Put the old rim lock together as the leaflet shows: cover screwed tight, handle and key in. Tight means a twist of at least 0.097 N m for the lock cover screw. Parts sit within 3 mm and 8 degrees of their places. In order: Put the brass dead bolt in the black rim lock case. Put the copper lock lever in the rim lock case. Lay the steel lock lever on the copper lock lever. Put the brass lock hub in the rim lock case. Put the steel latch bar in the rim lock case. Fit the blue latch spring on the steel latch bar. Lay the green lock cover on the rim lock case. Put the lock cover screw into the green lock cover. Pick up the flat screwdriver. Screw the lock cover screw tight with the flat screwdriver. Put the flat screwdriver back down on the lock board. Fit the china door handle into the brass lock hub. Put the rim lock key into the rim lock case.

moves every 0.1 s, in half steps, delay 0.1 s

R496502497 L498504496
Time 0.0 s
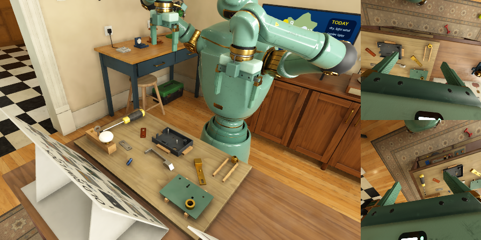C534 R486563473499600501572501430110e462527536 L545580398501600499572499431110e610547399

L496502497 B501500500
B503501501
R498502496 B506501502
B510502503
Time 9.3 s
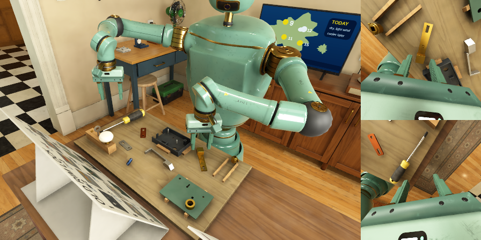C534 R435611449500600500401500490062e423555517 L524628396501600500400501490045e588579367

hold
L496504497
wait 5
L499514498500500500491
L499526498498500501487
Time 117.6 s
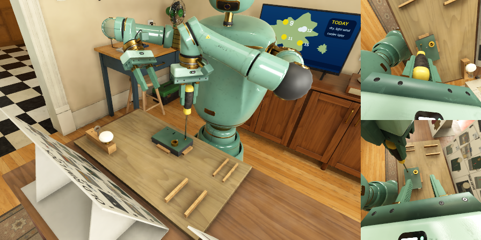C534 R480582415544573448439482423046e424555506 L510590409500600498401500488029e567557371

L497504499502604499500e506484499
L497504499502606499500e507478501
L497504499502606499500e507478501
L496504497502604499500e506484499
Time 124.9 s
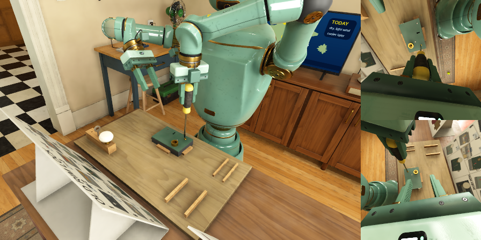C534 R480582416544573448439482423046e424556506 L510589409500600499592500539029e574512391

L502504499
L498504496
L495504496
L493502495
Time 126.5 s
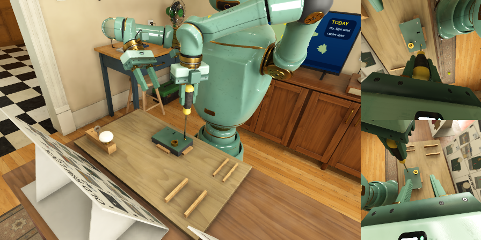C534 R480582416544573448439482423046e424556506 L510590409500600499592500539029e574512390

L495502498
L498504501
L501502502
L504502503502498499500
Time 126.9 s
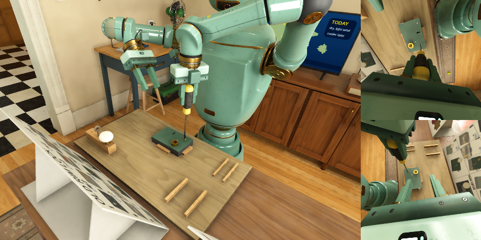C534 R480582416544573448439482423046e424556506 L510590409500600499592501539029e574512391

L505504502502496499500
L503504501502500499500
L499504498502506499500
L493504495
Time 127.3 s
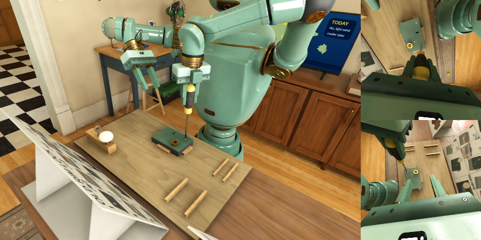C534 R480582416544573448439482423046e424556506 L511590410499600499592501538029e575512390

L490506494501498497500
hold
hold
hold
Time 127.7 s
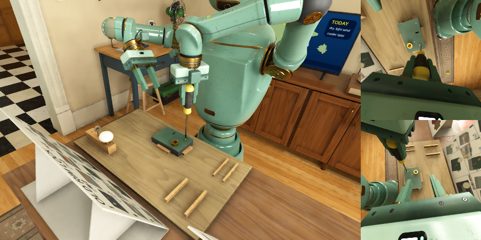C534 R480581416544573447439482423046e424556506 L511590409501600500592499539029e573512390

hold
L495500496
L495496496
hold
hold
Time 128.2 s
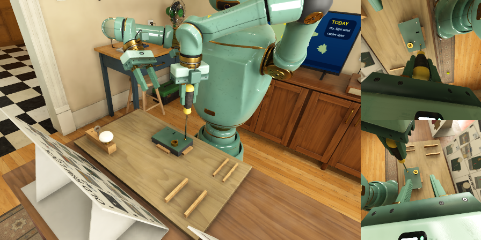C534 R480582415544573448439482423046e424556506 L510589409500600499592500539029e574512391

hold
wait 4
L496504497
hold
L497504499
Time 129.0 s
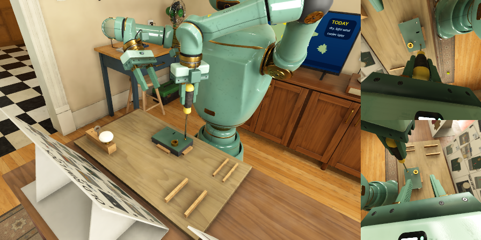C534 R480582416544573448439482423046e424556506 L510589409500600499592500539029e574512391

L496506500
L495504498
L493502495
L489502492501496502500
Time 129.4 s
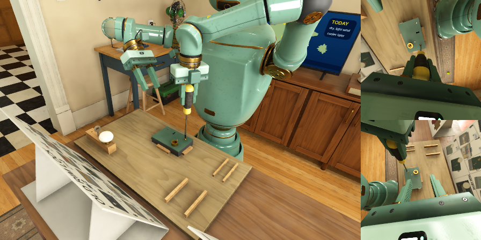C534 R480582416544573448439482423046e424556506 L510590409501600499592499539029e573512391

L489502492501494502500
L490502494499502503500
L494504497497512504500
L499504498497506504500
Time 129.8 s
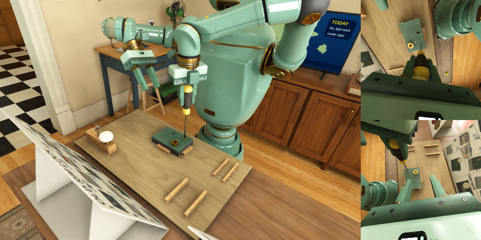C534 R480582416544573448439482423046e424556506 L509590409502600500592498539029e572513390

L502506499499498503500
L500506500499496503500
hold
hold
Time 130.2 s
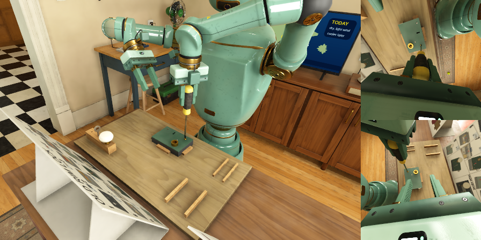C534 R480582415544573448439482423046e424556506 L510590409500600499592500539029e573513390

L496502497
L496502497502504499500
L496502497500522500500
L497504499500546500500
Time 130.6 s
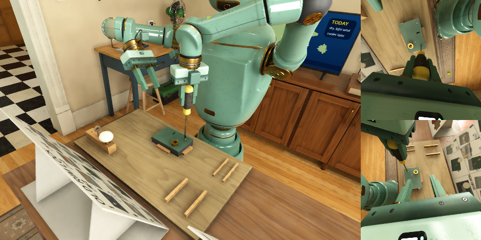C534 R480582416544573448439482423046e424556506 L510590409500600499593500536029e573513390

L497504499500574500500
L496504497502594499500
L496504497502602499500
L496504497502606499500
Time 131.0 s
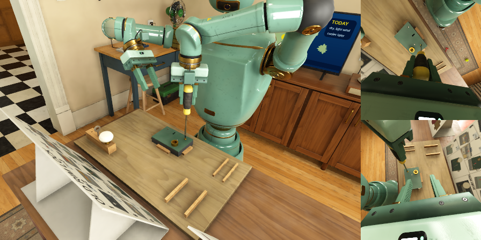C534 R480582416544573448439482423046e424556506 L510590409501600499598499478029e573521383

L497504499503606501500
L496504500503608501500
L496504500503608501500
L496504500503606501500
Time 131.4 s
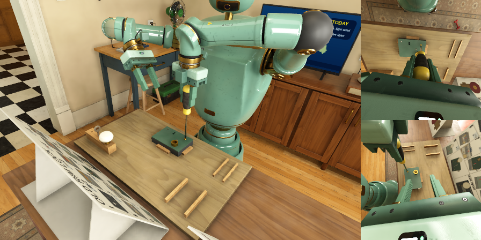C534 R480582415544573448439482423046e424556506 L510590409501600499561498421029e573528378

L497504499503608501500
L497504499504606503500
L496504500503606501500
L496504500503606501500
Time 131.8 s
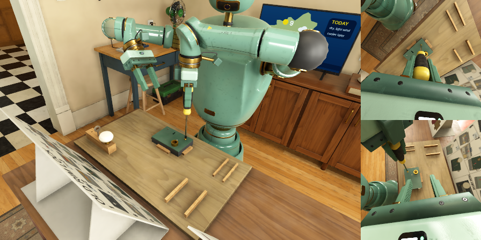C534 R480582416544573448439482423046e424556506 L510590409500600498486499401029e572538374

L496504500504608500500
L497504499504606500500
L497504499502606499500e494532494
L498504501502606499500
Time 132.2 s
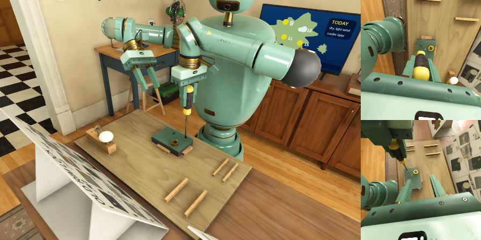C534 R480582415544573448439482423046e424556506 L510590409500600499419500441029e570547372

L496504500502608499500
L497504499504608500500
L497504499503606501500e500504500
L497504499502606499500e504486500
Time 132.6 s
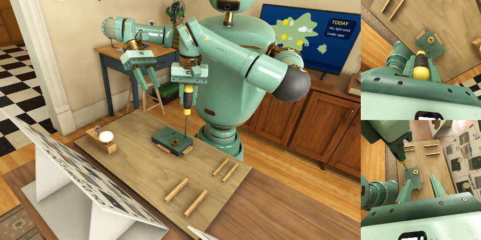C534 R480582416544573448439482423046e424555506 L510590409501600500404501527029e567558371

L495504498502606499500e504482500
L495504498502604499500e504482500
L496504497503604501500e507480501
L497504499503606501500e509480500
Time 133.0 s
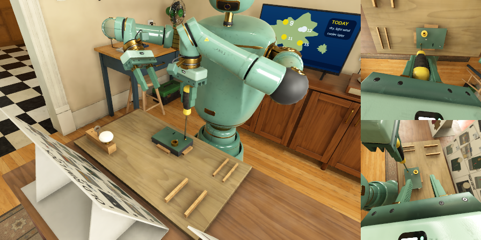C534 R480582415544573448439482423046e424555506 L510590409501600499452502587029e567558371

L496504500503608501500e506484499
L496504500503606501500e504484500
L495504498503606501500e506484499
L496504500503604501500e506486499
